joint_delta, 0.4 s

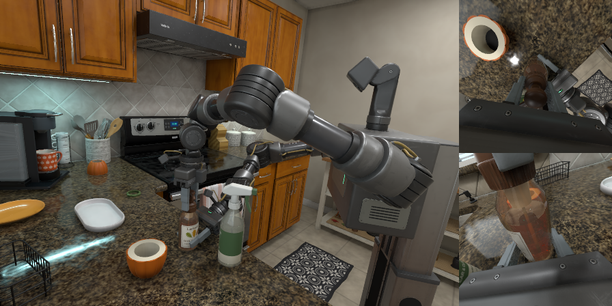R joints 77 0 -111 82 4 -25 -91, 588 216 31, 49 79 -36, 85 -53 0, 57. L joints 118 20 -121 86 -72 28 -34, 586 214 150, 0 0 -100, -12 -99 0, 41. Torso joints 751. Base. Camera 332 866 480, 21 -95 -23, -97 -23 8

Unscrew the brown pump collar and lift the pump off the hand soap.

R498500498499503501497490 L496501508499492493999490 T501 B500500500
